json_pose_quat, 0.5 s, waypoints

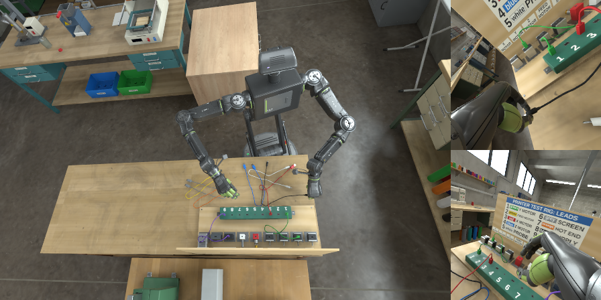R 499 -381 223, 42 45 -79, 88 0 47, 25, tips 15 27 125, 23 66 125, 6 67 125, -10 40 66, -21 39 59. L 589 22 47, 1 0 -100, -97 25 -1, 0, tips 14 -35 124, 16 -55 124, 7 -45 63, -10 -43 56, -22 -42 51. Base. Camera 886 -349 1492, -46 -1 -89, 26 96 -15
{"right": {"position": [0.499, -0.381, 0.223], "rotation": [0.006, 0.629, 0.706, 0.326], "gripper": 0.025, "thumb": [0.015, 0.027, 0.125], "index": [0.023, 0.066, 0.125], "middle": [0.006, 0.067, 0.125], "ring": [-0.010, 0.040, 0.066], "little": [-0.021, 0.039, 0.059]}, "left": {"position": [0.589, 0.022, 0.047], "rotation": [0.004, -0.611, 0.792, -0.001], "gripper": 0.000, "thumb": [0.014, -0.035, 0.124], "index": [0.016, -0.055, 0.124], "middle": [0.007, -0.045, 0.063], "ring": [-0.010, -0.043, 0.056], "little": [-0.022, -0.042, 0.051]}, "base": [0.000, 0.000, 0.000]}

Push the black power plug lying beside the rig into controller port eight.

{"right": {"position": [0.500, -0.357, 0.216], "rotation": [0.003, 0.654, 0.698, 0.293], "index": [0.023, 0.067, 0.125], "middle": [0.007, 0.066, 0.125]}, "left": {"position": [0.589, 0.022, 0.071], "rotation": [-0.013, -0.634, 0.772, -0.027], "thumb": [0.016, -0.047, 0.120], "index": [0.018, -0.044, 0.120], "ring": [-0.010, -0.042, 0.056], "little": [-0.021, -0.041, 0.051]}}
